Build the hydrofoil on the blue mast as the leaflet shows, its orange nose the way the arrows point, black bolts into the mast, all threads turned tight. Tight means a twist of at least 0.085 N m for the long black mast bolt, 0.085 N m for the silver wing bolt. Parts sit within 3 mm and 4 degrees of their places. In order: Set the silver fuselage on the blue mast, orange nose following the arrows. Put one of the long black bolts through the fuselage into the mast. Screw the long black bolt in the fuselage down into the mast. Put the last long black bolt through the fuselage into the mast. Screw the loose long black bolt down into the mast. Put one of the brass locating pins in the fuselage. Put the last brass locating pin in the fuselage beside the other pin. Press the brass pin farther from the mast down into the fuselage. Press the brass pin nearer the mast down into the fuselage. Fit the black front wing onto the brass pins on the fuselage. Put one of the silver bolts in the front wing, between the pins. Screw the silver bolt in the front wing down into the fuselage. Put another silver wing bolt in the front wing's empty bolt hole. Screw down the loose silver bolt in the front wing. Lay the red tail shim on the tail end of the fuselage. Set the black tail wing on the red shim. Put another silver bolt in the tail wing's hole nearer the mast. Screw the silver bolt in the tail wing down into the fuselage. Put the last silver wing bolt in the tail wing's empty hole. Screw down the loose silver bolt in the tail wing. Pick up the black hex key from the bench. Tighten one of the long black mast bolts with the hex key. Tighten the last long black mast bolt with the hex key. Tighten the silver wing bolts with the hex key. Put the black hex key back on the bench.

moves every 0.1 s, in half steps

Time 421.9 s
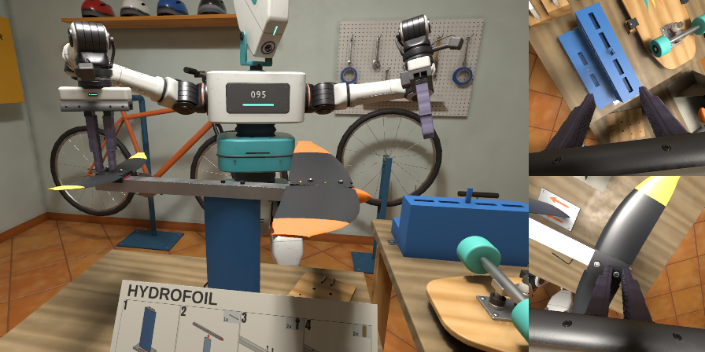C516 R413546422500600500404500471016e374487485 L601529446511594467453476415072e627499527

R500500500500380500500e500502500
R500500500500380500500
R500498500500380500500
R500502500500380500500
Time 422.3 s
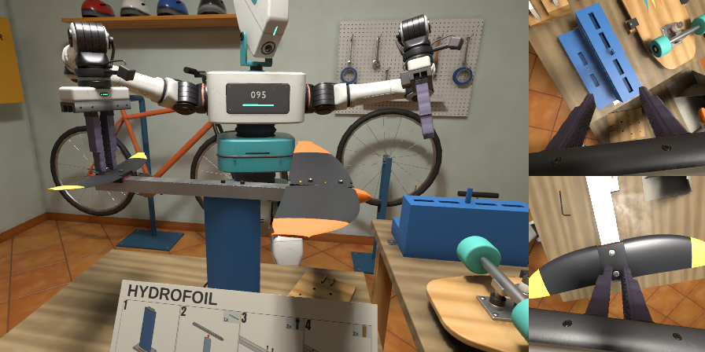C516 R413546422500600500463500407016e374489485 L601529447511594467453476415072e627499527

R500500500500382500500e501504496
R500500500500382500500
R500498500500380500500
R500500500499380502500e501504498
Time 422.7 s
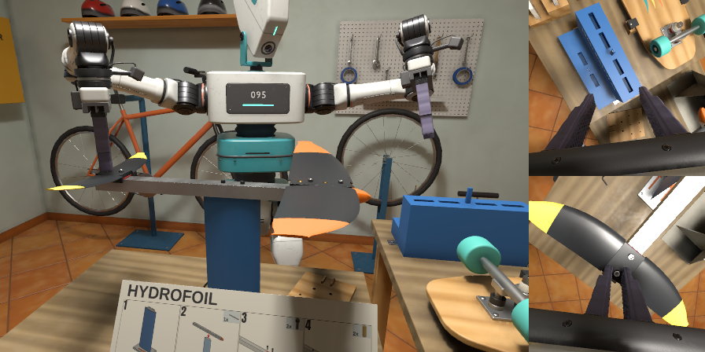C516 R413545422500600500550500413016e374490485 L601529446511594467453476415072e627499527

R500502500499380502500
R500500500500380500500
R500500500502382501484e501504496
R500500500500382500500
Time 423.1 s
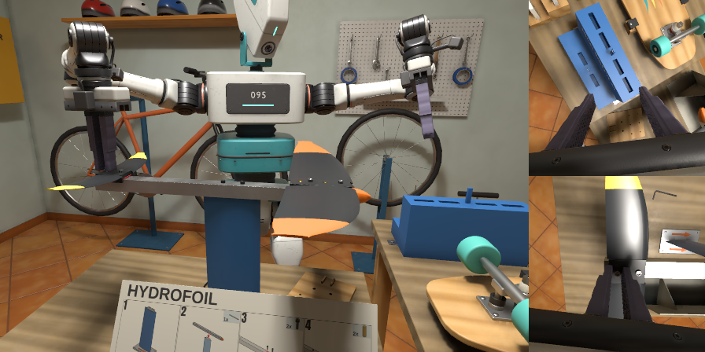C516 R413546422500600500599500484016e374492484 L601529446511594467453476415072e627499527

R500500500500388500500
R500500500500430500500
R500500500500474500500
hold
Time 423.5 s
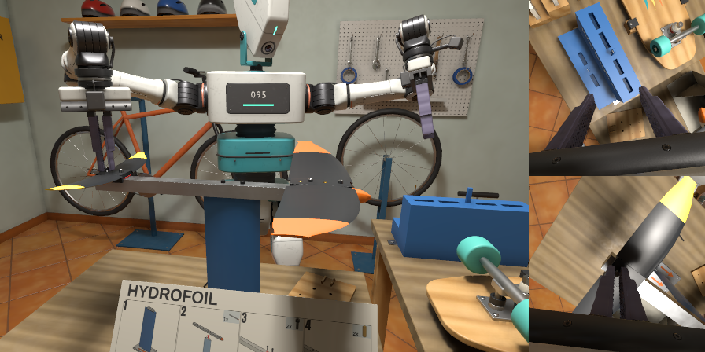C516 R413546422501600500593500537009e374493484 L601529446511594467453476415072e627499527

hold
hold
hold
R498500501499550502500e498492506
R499500502499600502500
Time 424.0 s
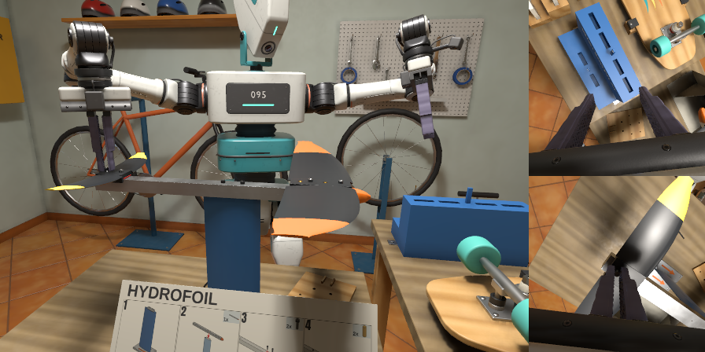C516 R413546422500600500597500524009e374492484 L601529446511594467453476415072e627499527

R499500502500620500500
R499500502500620500500e501492502
R499500502500620500500
R499500502501620498500
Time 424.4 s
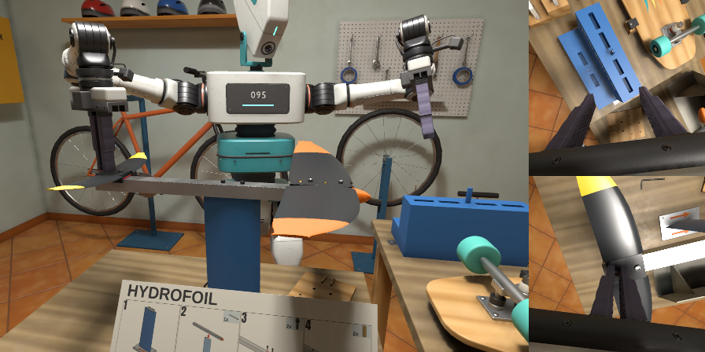C516 R413546422500600499579500439009e374491485 L601529446511594467453476415072e627499527

R499500502501620498500e499494504
R499500502501620498500
R499500502500618500500
R499500502502618501500e501490502
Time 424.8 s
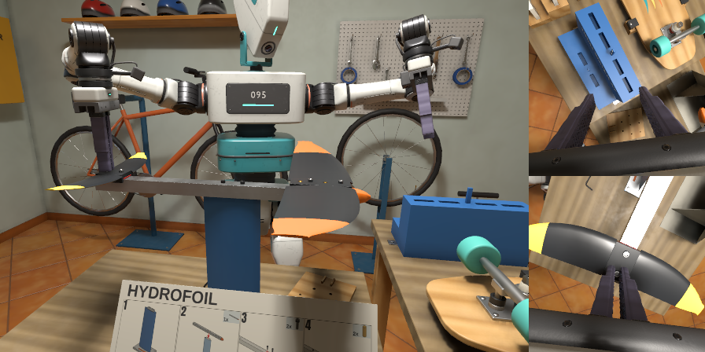C516 R413546422500600499503499400009e374490485 L601529446511594467453476415072e627499527

R499500502500620500500
R499500502500620500500
R499500502500620500500e501492502
R499500502500620500500
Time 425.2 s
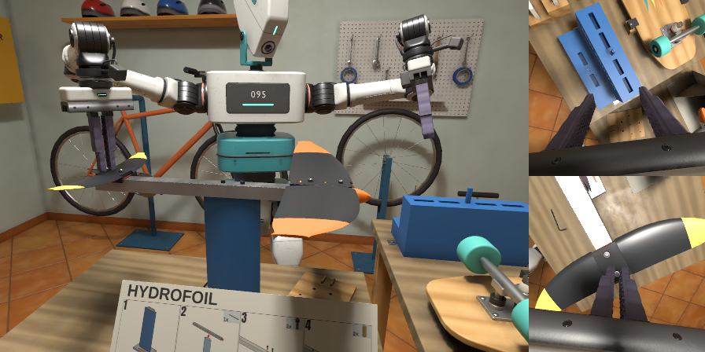C516 R413546422500600499424499436009e374488485 L601529446511594467453476415072e627499527

R499500502501620498500
R499500502501618498500e503488503
R499500502500618500500
R499500502502620501500
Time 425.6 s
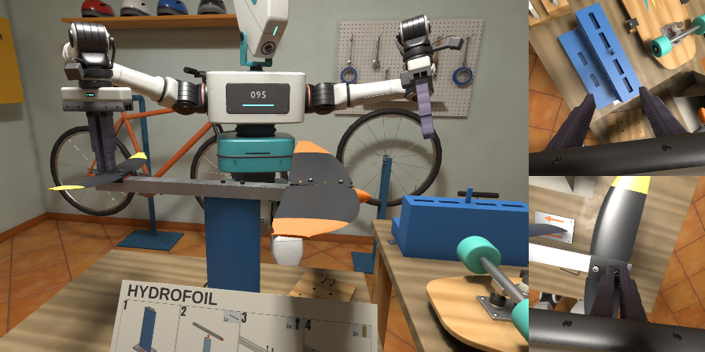C516 R413546422500600499402500519009e374486486 L601529446511594467453476415072e627499527

R498500501502620501500
R498500501500620500500e503486503
R498500501500620500500
R498500501500620500500
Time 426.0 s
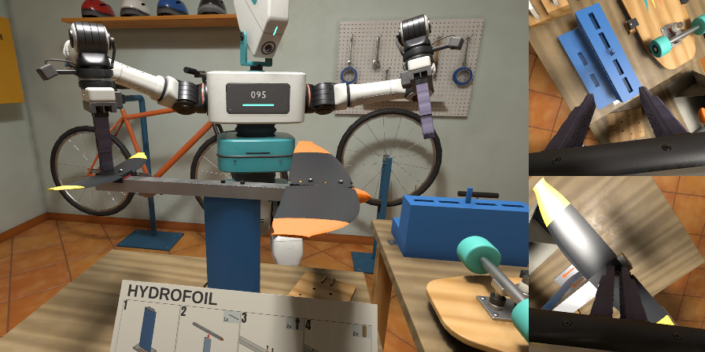C516 R413546422500600499454501589009e375484487 L601529446511594467453476415072e627499527

R498500501502620501500
R498500501502620501510
R498500501502618501507e505484504
R498500501500602500500
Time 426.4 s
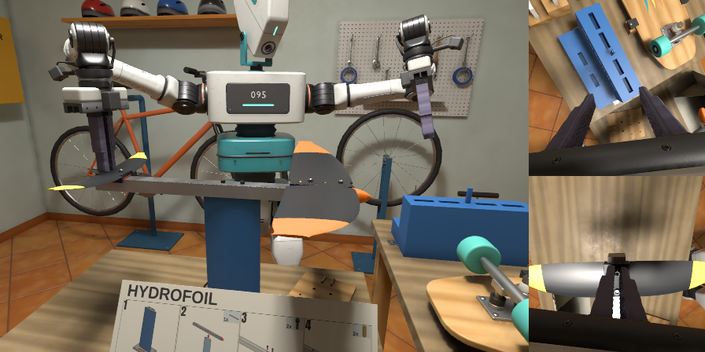C516 R413546422500600500540500592009e375482487 L601529446511594467453476415072e627499527

R498500501500520500500
R499500502502432501500
R500500500501390502500
R501500498499380502500e499506498
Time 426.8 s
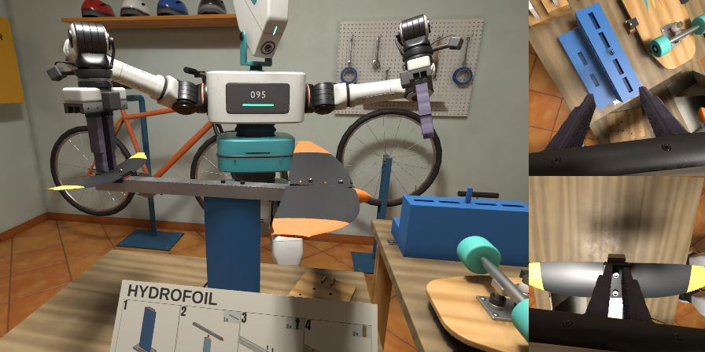C516 R413546422500600500515500599016e375483487 L601529446511594467453476415072e627499527

R500500500500380500500
R500500500500380500500
R500500500500380500500
R500500500500380500500e498506499
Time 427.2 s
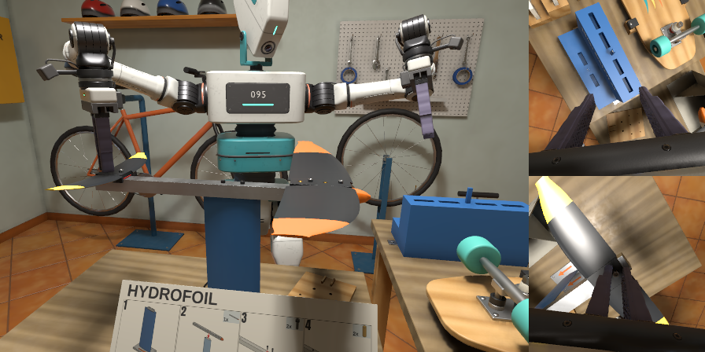C516 R413546422500600500432500573016e375485486 L601529446511594467453476415072e627499527

R500500500500382500500
R500500500500382500500
R500502500500380500500
R500500500500380500500e498506499
